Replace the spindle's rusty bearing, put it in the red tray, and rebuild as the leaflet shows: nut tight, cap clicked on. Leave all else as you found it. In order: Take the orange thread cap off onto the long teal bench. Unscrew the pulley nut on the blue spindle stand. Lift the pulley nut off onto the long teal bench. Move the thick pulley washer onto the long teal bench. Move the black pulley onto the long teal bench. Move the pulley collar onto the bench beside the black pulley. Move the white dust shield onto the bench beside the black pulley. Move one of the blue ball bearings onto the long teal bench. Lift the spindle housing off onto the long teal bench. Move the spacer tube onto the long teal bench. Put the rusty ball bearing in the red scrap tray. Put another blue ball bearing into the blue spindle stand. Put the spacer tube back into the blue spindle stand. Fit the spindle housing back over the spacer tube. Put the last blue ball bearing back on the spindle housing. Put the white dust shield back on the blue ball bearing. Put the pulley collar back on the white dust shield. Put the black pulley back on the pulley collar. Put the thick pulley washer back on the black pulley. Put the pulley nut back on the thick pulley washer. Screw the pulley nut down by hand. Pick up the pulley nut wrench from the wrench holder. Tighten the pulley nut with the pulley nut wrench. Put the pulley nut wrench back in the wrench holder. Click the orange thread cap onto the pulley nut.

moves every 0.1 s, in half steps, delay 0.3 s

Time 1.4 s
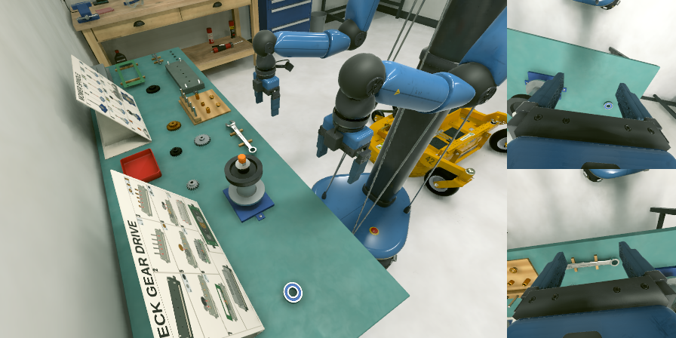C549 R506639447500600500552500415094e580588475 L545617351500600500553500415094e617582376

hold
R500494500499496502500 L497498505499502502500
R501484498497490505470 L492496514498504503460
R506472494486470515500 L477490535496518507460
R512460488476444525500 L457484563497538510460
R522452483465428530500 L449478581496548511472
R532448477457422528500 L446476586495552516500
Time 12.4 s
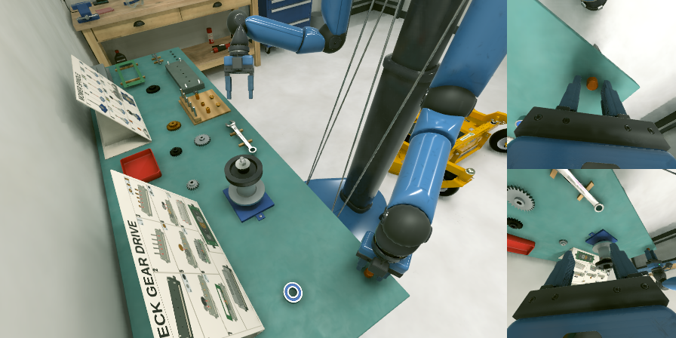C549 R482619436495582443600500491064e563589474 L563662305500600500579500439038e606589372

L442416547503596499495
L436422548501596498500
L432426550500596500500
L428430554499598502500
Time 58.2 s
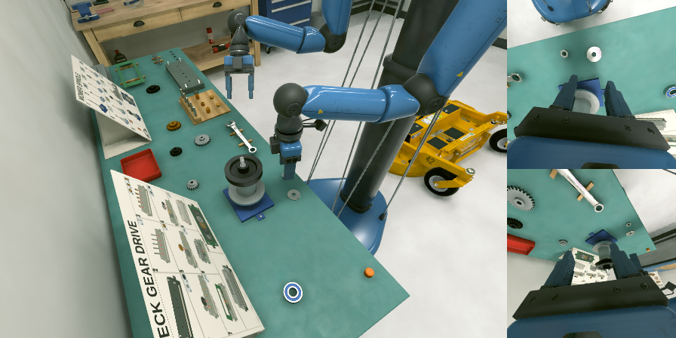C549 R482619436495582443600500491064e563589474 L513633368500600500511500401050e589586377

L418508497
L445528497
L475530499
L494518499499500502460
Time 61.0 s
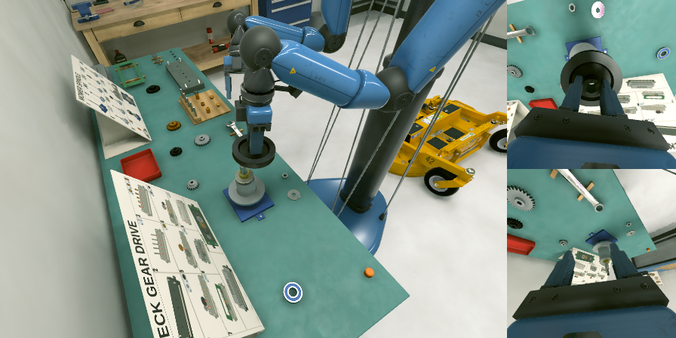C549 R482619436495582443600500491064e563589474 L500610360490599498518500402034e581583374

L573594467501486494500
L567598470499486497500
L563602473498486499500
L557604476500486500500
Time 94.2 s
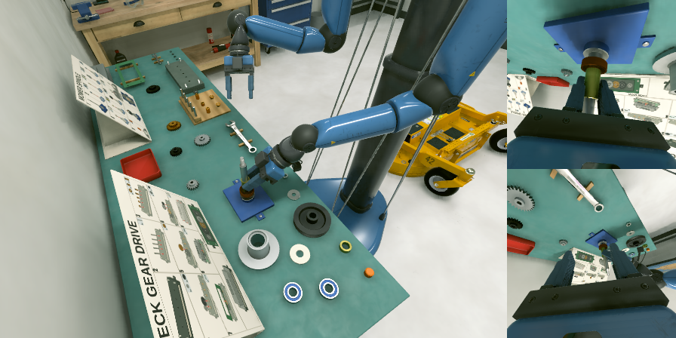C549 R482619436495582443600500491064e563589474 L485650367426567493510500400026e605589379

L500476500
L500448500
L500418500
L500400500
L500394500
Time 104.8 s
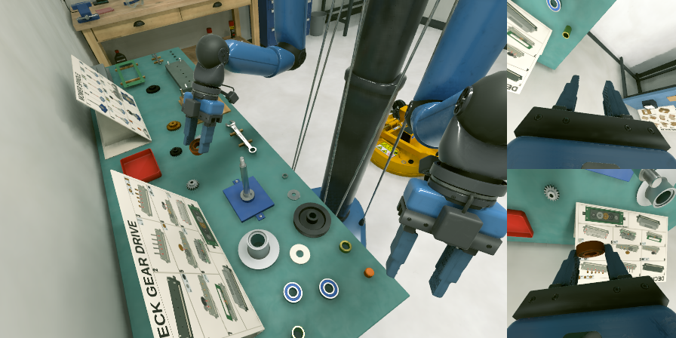C549 R451613371465584459575499434046e528588448 L549594277477586456588500453044e594589361

R405550564494534510500
R405550564494536510500
R406550563497536510500
R406550560498534511500
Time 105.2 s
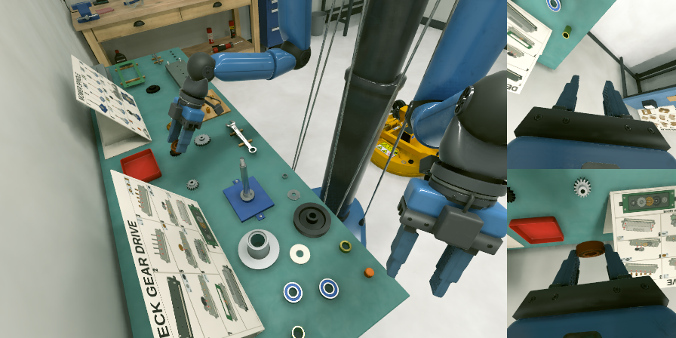C549 R431625386450580466556500417046e529589445 L549594277477586456588500453044e594589361

R405552557498532511500
R402552551497530510500
R402552542498528508500
R413548524499518506500
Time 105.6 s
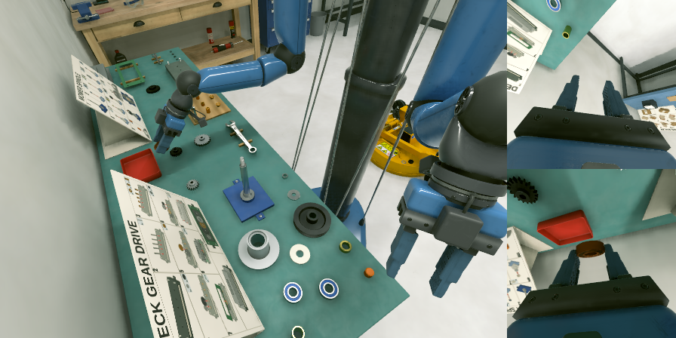C549 R410637400437574478533500406046e520589441 L549594277477586456588500453044e594589361

R427540509500508504500
R451524501
R474510496
hold
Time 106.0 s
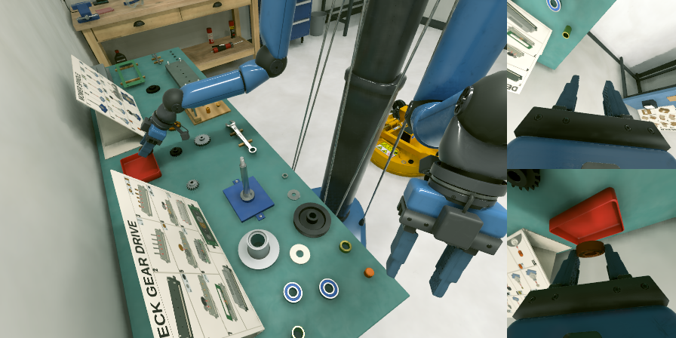C549 R390648407430571488517500401046e504588436 L549594277477586456588500453044e594589361

hold
hold
R500500500
hold
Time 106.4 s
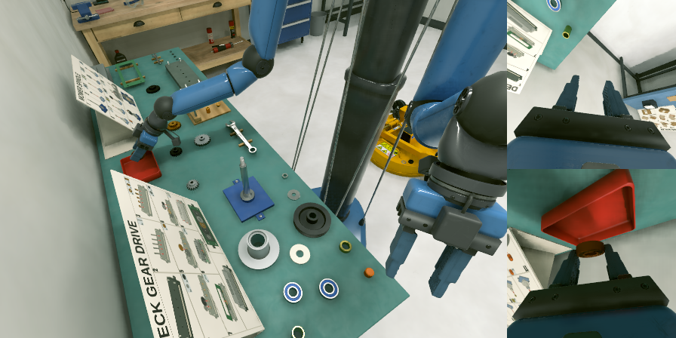C549 R385651407430570488516500401046e500587435 L549594277477586456588500453044e594589361

hold
R496506495
R491516492
R487536487
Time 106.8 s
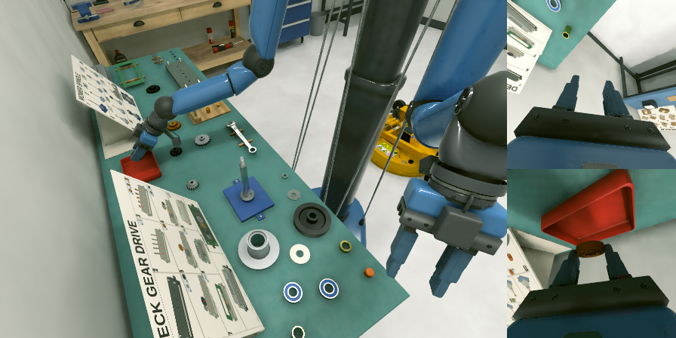C549 R385651407430570488516500401046e500587435 L549594277477586456588500453044e594589361

R485554486
R491558492
R497548498
R500530500
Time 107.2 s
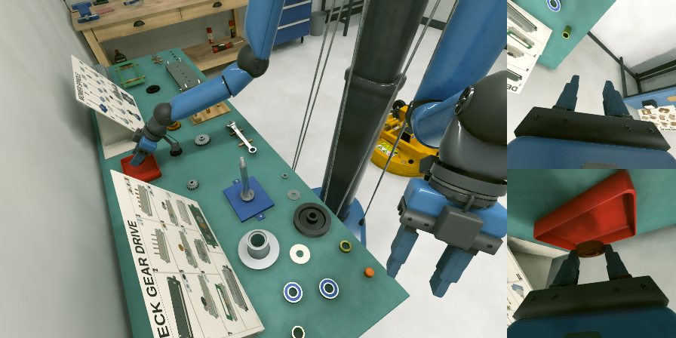C549 R382659405430570488516500401046e493585433 L550594277477586456588500453044e594589361

R503514499
R504506500
hold
R502502501501500498500
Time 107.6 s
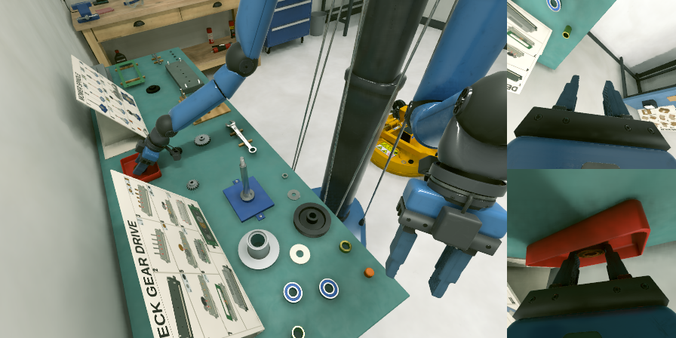C549 R381666404430570488516500401046e488583431 L549594277477586456588500453044e594589361

hold
hold
R500502500500500500512
hold
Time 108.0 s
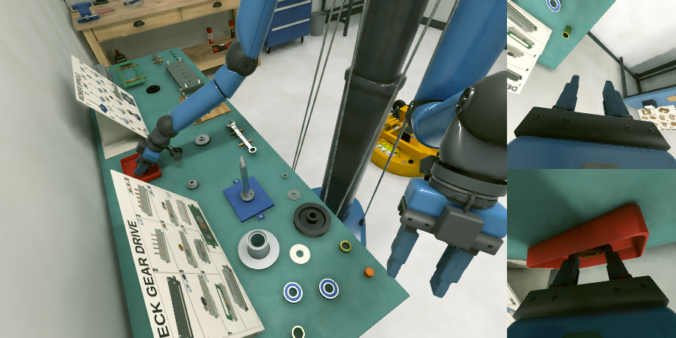C549 R382666404430571488516500401046e488583431 L549594277477586456588500453044e594589361

hold
hold
hold
hold
hold
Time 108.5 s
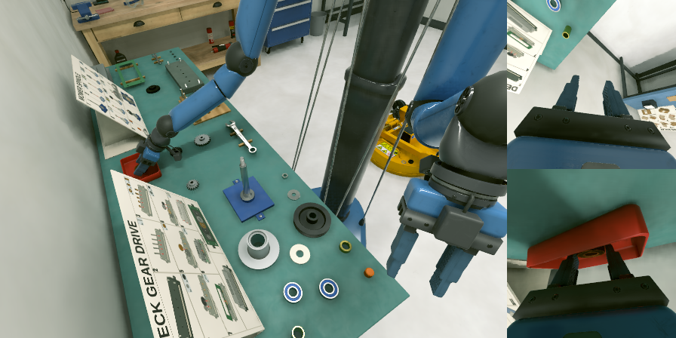C549 R382667404430571488516500401058e488583431 L549594277477586456588500453044e594589361

hold
R500490500
R502478501
R506462501
R512448503
R521446503
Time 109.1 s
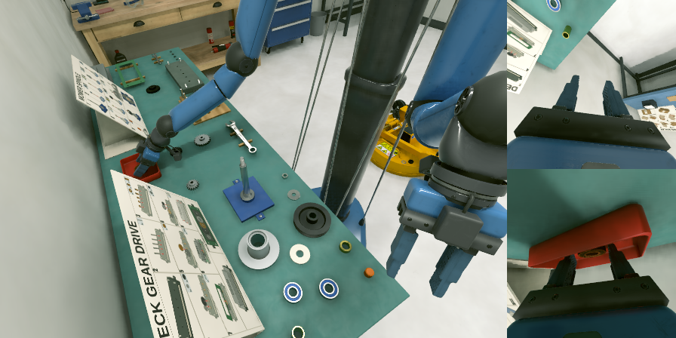C549 R382665404430571488516500401058e490584431 L549594277477586456588500453044e594589361

R536452503500498500500
R561446492501492498500
R583434478500484496500
R594430464502474492500
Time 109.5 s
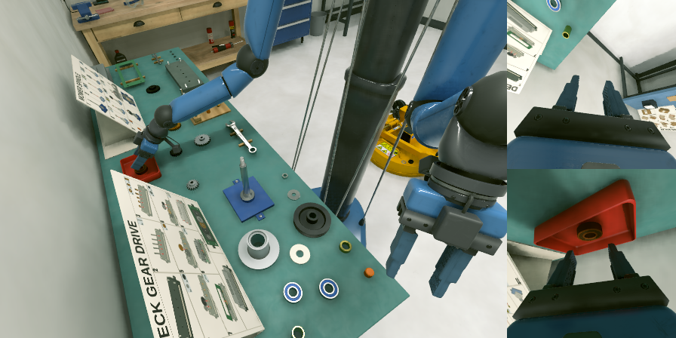C549 R386655405430571488517500401058e501587435 L549594277477586456588500453044e594589361

R600434450503468490500
R600438443503464490500
R599440441503464490500
R599440436504464489500
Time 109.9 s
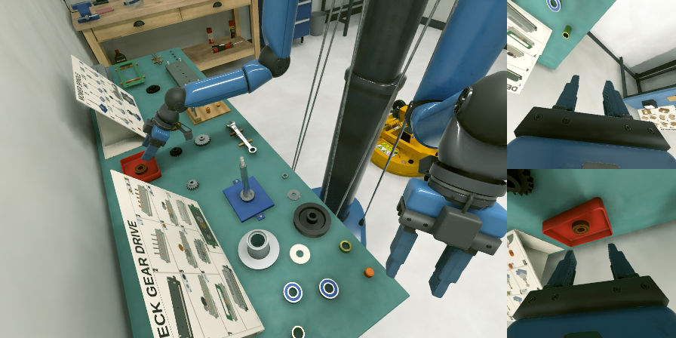C549 R404640399436574479531500405058e518589440 L549594277477586456588500453044e594589361

R600442434506464490500
R599444433506464490500
R599446433506464490500
R600446432507464492500
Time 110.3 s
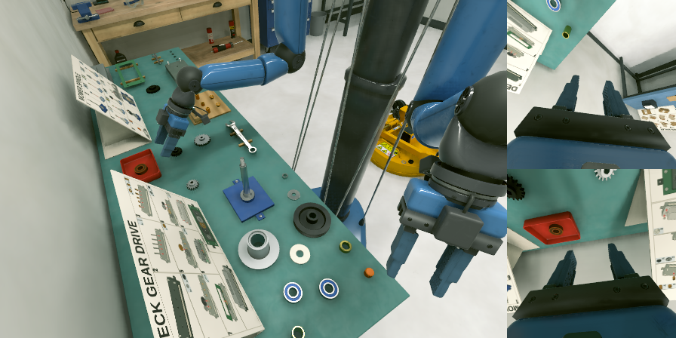C549 R426627385449579467555500417058e526589445 L549594277477586456588500453044e594589361

R600446432507464492500
R599446429508464491500
R599446429510464492500
R598446431509464494500
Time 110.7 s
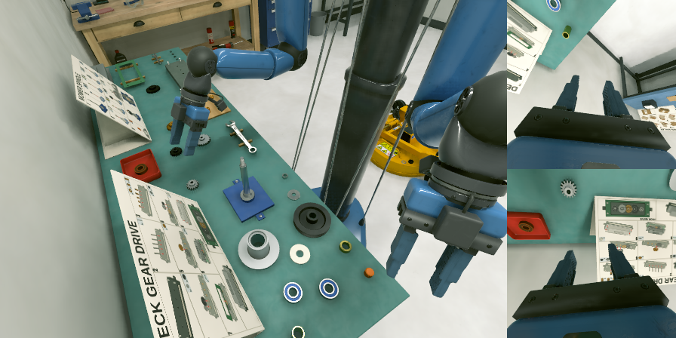C549 R449614371464584460575501434058e525589446 L549594277477586456588500453044e594589361

R595448431509466494500
R588454436508474495500
R575460442504484498500
R550472460501492498500
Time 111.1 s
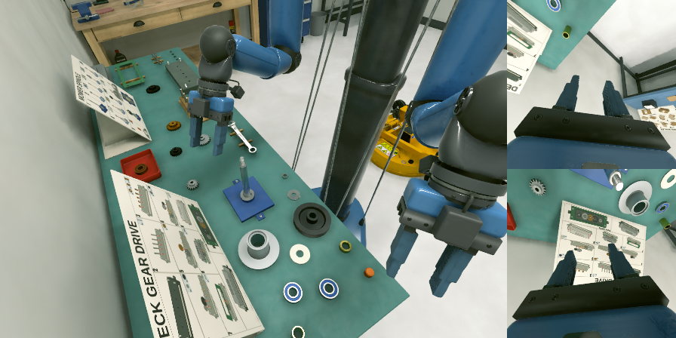C549 R470602356479588458590501457058e518589439 L549594277477586456588500453044e594589361

R527484479
hold
hold
R498500499
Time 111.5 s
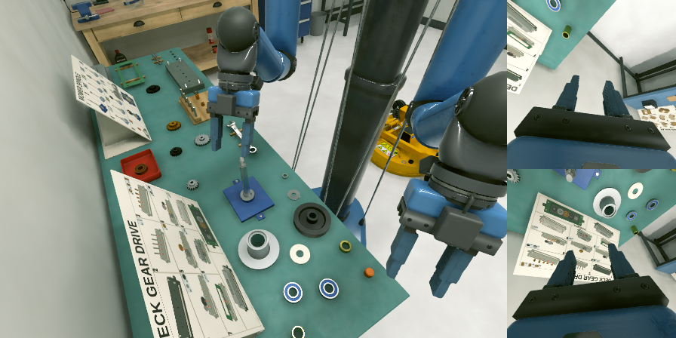C549 R484595345484590459594501466058e516589431 L549594277477586456588500453044e594589361

hold
hold
hold
B496500496
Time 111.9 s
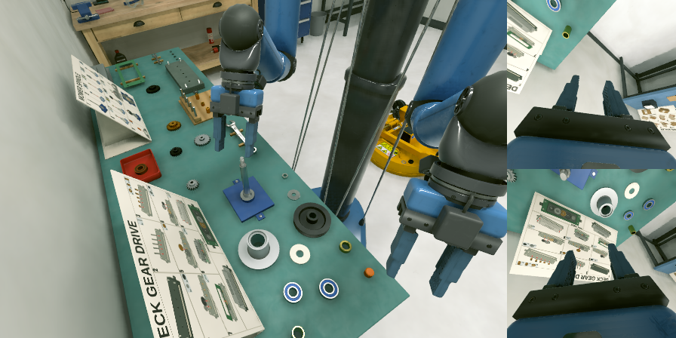C549 R485595345485590458594500466058e516589430 L549594277477586456588500453044e594589361

B485502485
B470505471
B458507458
B450509450
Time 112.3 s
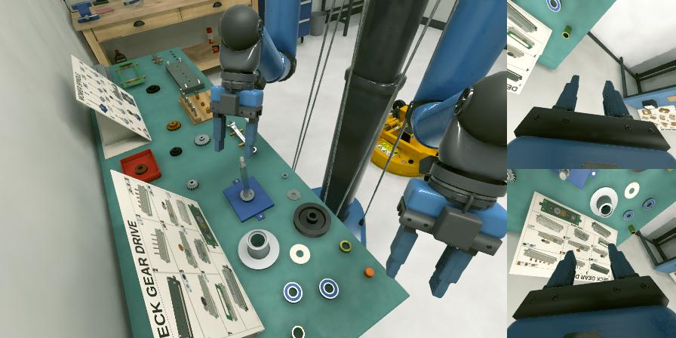C549 R484595346485590459594500465058e518589433 L549594278476587456588500452044e595589362

R513492510 B446510447
R508496502500500500500 B449509449
B458507457
B471505469
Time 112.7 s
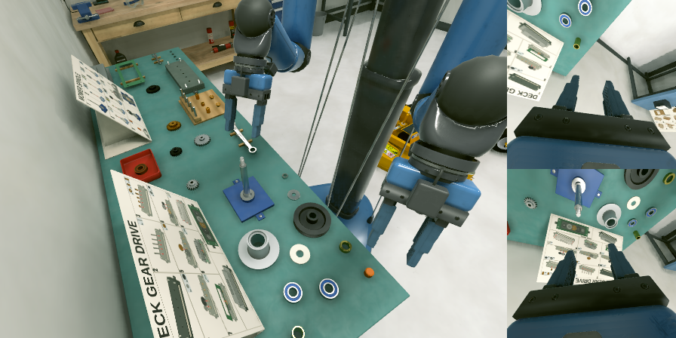C549 R492595370479590461588500453058e539589452 L547594293471587459581500441044e605589371

B486503484
hold
hold
hold
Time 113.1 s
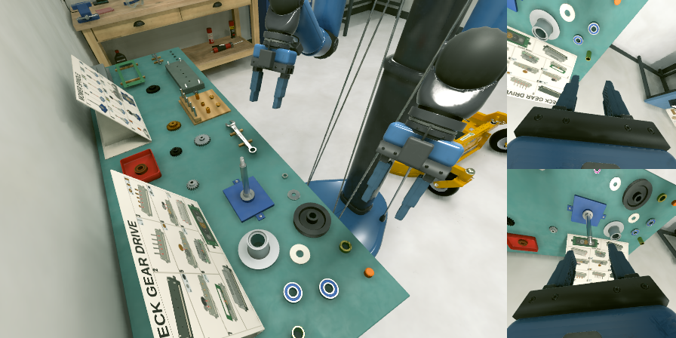C549 R504594389475590463582500443058e554589463 L549593307465586463573500432044e612589376

hold
hold
hold
hold
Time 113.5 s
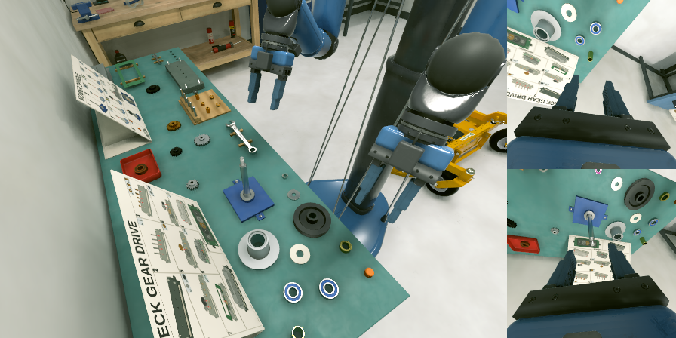C549 R501595388475590464582500443058e554589462 L546595306466587463573500432044e611589376

hold
hold
R495506504 L494508499
R494512513500506500500 L492516498499502502500
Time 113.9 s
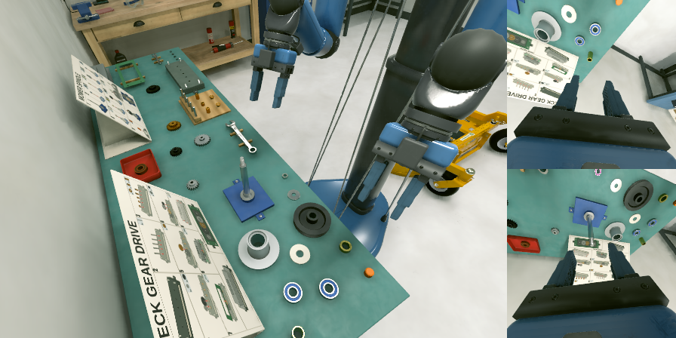C549 R503594388475590464582500443058e554589463 L548594306466586463573500432044e612589376

R487530534504522498500 L479540492495506504500
R478552552509542494500 L463566487494510506525
R470568566509564489500 L452586483492514509500
R465576574511580486492 L442598479488518512500
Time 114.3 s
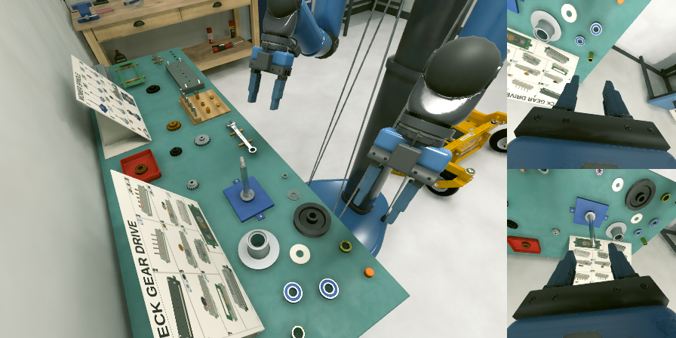C549 R501597390474590465580500440058e556589465 L545597305465586463572500431044e613589377

R465578577510584483500 L439604477488518512500
R468578576506586483500 L439604477490518513500
R471578576502586480500 L440602480491520515500
R472576574500586481500 L443600482489520514500
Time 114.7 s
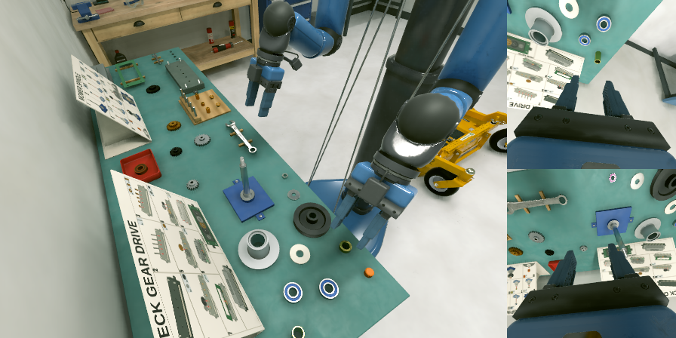C549 R494612405471595487539499408058e558589469 L534617301455581462564500423058e614589379

R471574571497586482500 L449590483491516511500
R472576570494586482500 L457576486495512509500
R471576567491588483500 L471550490497506505500
R471574564489584487500 L485526493
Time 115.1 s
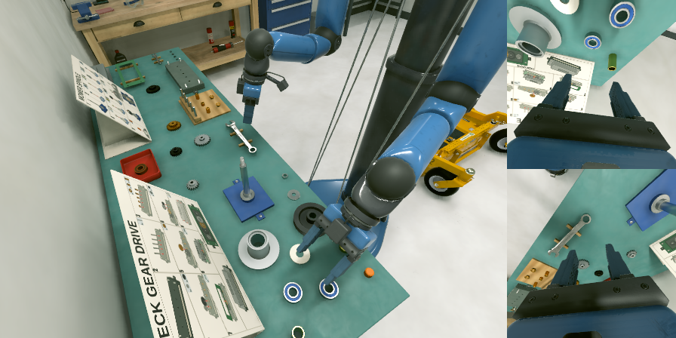C549 R488630422483598504474499403050e557589469 L521640297442573464553500415069e610589374

R473566561489566491500
R478556552491544495500
R487536534497522498500
R492518516 L502500501
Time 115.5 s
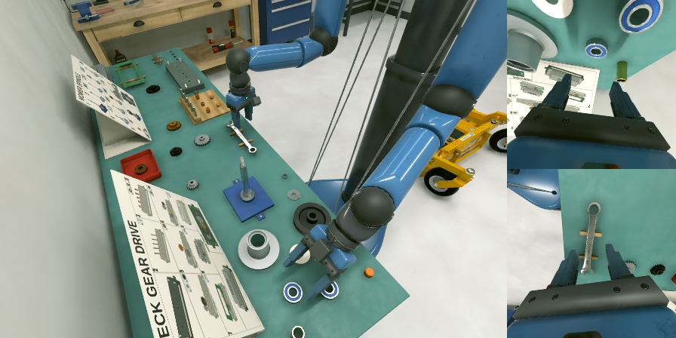C549 R481647437498600503421500438050e555589469 L515649295439571465549500413069e606589371

hold
hold
hold
L500500500
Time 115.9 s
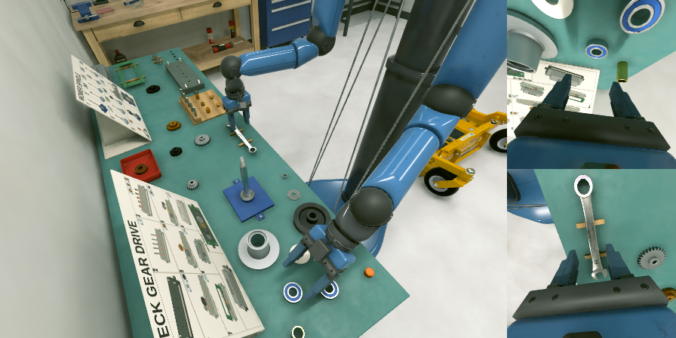C549 R478654443501600500413500451050e553589469 L516649295439571465549500413069e606589371

hold
hold
hold
R502500501
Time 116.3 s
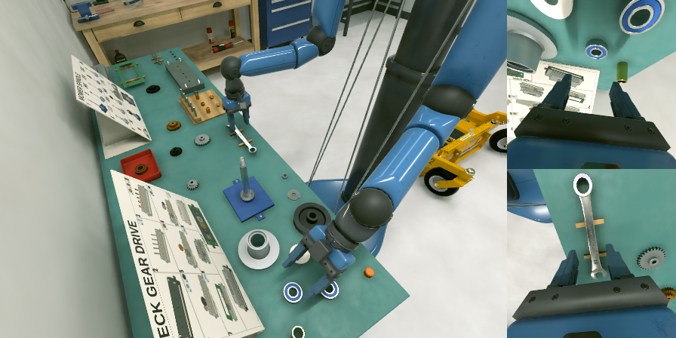C549 R478654443500600500413500451050e553589469 L515649295439571465549500413069e606589371

hold
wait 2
L498506499
L497518498
L494542494
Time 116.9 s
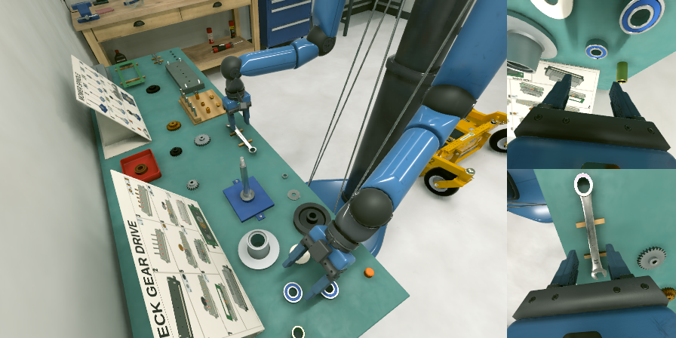C549 R478654443500600500413500450050e554589469 L515649295439571465549500413069e606589371

L489562491
L489564491
L491556492
L493538496
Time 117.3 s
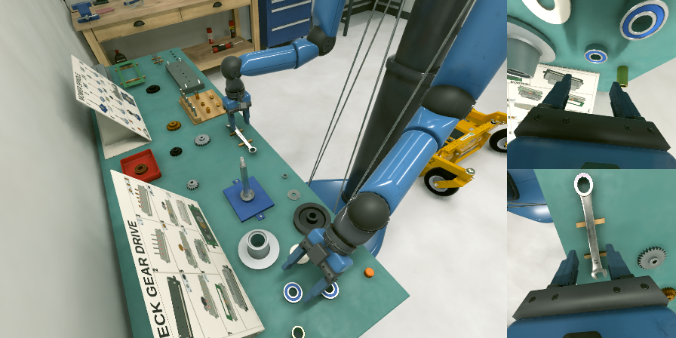C549 R478654443500600500413500451050e554589469 L514656294439571465549500413069e603588367

L497520498
hold
hold
L500498500500500500460
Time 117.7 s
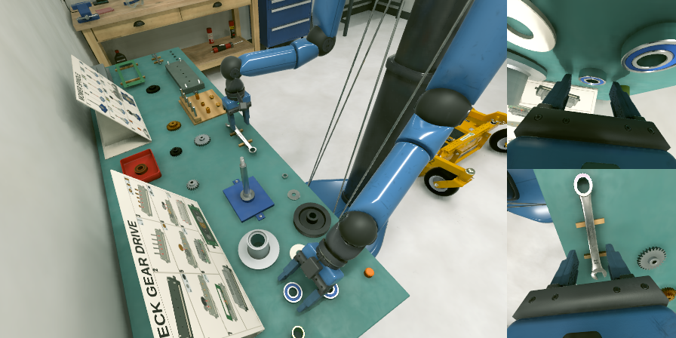C549 R478654443500600500413500450050e554589469 L512667292439571465549500413069e598587362

L500500500500500500460
L500500500500500500460
hold
L500500500500500500460
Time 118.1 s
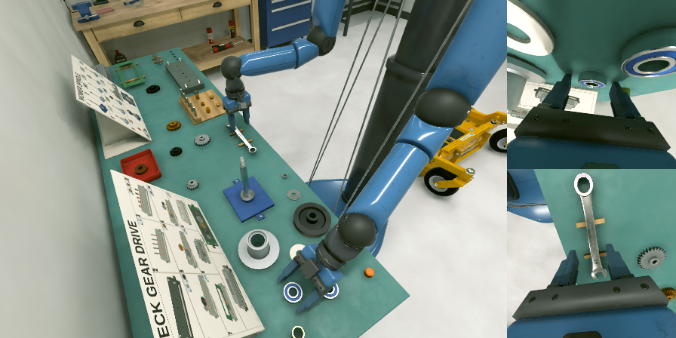C549 R478654443500600500413500450050e554589469 L512667292439571465549500413069e598587362

L500500500500500500460
L500500500500500500490
L500500500500500500490
L500500500500500500490
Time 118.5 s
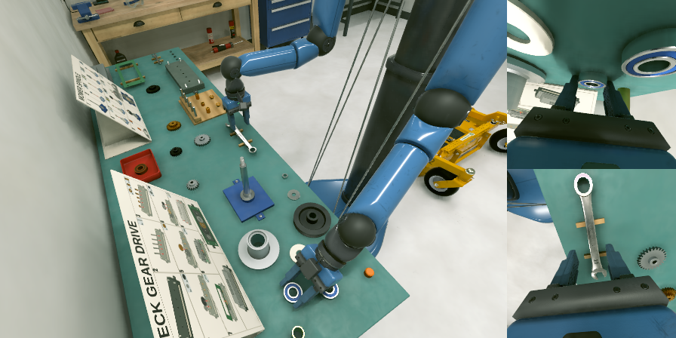C549 R478654443500600500413500450050e554589469 L512667292439571465549500413046e598587362

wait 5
L500492500
L498478503
L493454515500502500500
L489434531500506500500
L478420557499512502500
